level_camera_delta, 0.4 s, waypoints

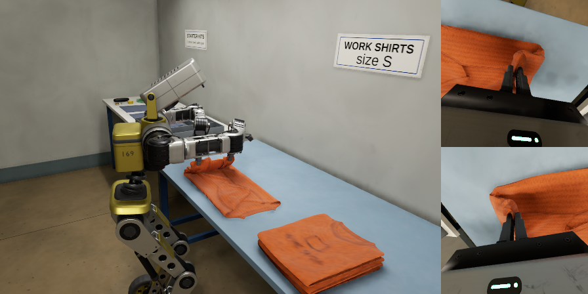R 61 630 1567, -16 94 30, 45 34 -83, 5. L -100 627 1492, -7 99 12, -47 -14 87, 8. Base. Camera 724, 1 34 94, 100 -2 0

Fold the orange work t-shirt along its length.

R495500507501498500499 L496500504500500500500 B500500493
